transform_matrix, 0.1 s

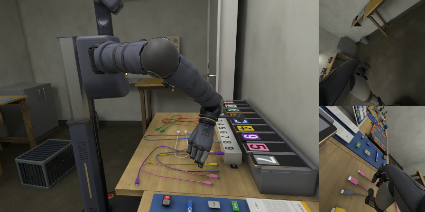R 383 -413 45, -17 9 -98, -44 -90 0, 8, tips 18 30 106, 18 63 108, 6 44 74, -10 40 66, -22 40 59. L 389 413 144, -18 -7 -98, 34 -94 0, 71, tips 15 12 123, 15 -104 124, 6 -43 74, -10 -40 67, -21 -39 60. Base. Camera 207 -1006 432, 7 96 -28, 99 -9 -5
right matrix: 0.881 -0.440 -0.174 0.383 -0.431 -0.898 0.085 -0.413 -0.193 -0.001 -0.981 0.045; gripper: 0.008; thumb: 0.018 0.030 0.106; index: 0.018 0.063 0.108; middle: 0.006 0.044 0.074; ring: -0.010 0.040 0.066; little: -0.022 0.040 0.059
left matrix: 0.922 0.345 -0.178 0.389 0.338 -0.939 -0.068 0.413 -0.190 0.002 -0.982 0.144; gripper: 0.071; thumb: 0.015 0.012 0.123; index: 0.015 -0.104 0.124; middle: 0.006 -0.043 0.074; ring: -0.010 -0.040 0.067; little: -0.021 -0.039 0.060
base: 0.000 0.000 0.000

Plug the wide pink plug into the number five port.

right matrix: 0.885 -0.432 -0.172 0.385 -0.423 -0.902 0.089 -0.415 -0.194 -0.006 -0.981 0.042; index: 0.018 0.063 0.107; little: -0.021 0.040 0.059
left matrix: 0.922 0.345 -0.178 0.389 0.338 -0.939 -0.068 0.413 -0.190 0.003 -0.982 0.144; gripper: 0.072; index: 0.016 -0.106 0.124; ring: -0.010 -0.039 0.067; little: -0.021 -0.039 0.059
